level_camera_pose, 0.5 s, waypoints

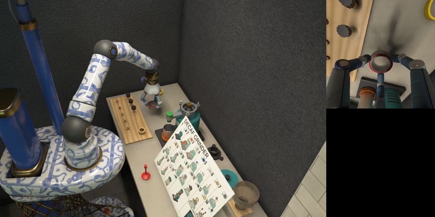R -35 1076 1230, 1 100 0, 98 -1 18, 52, tips 0 -34 146, 30 18 146, -29 17 147. Base. Camera 1957, 1 67 74, 100 -2 0
R491769558501600500598499518052t500500500i500500500m500500500 B500500500

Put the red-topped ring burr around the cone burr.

R511731540501600499598499518038t500512496i487491496m514491495
